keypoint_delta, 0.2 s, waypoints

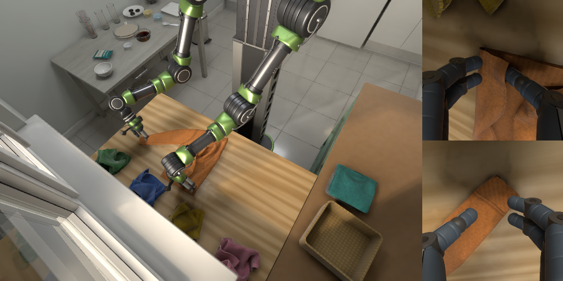R -445 981 653, 0 100 0, -79 0 61, 36, tips 0 -27 145, 12 26 147, -12 26 147. L -176 1002 360, 36 91 -22, -77 42 48, 24, tips 0 21 146, 12 -20 147, -12 -20 147. Base. Camera 1833, -6 85 53, 100 7 0

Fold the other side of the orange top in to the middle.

R500500502503500495496500501t500500500i500500500m500500500 L502480500492504505508495495t500505500i500496500m500494500 B500500500
